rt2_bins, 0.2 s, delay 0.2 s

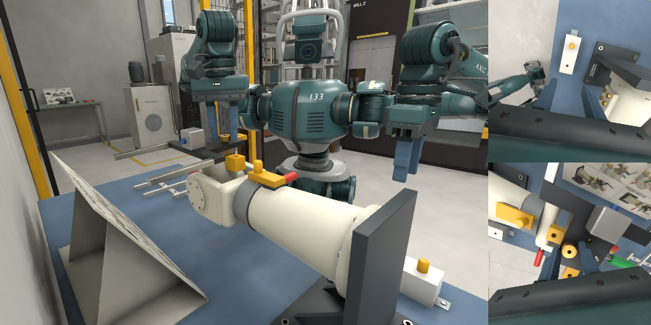R 518 -28 300, 0 1 -100, 30 -95 -1, 33. L 446 317 243, 0 -1 -100, 95 -31 0, 44. Base. Camera 969 290 417, -81 -49 -32, -50 86 -4

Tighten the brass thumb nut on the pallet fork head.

0 128 128 128 128 128 142 179 128 128 128 128 128 128 153 128 128 128
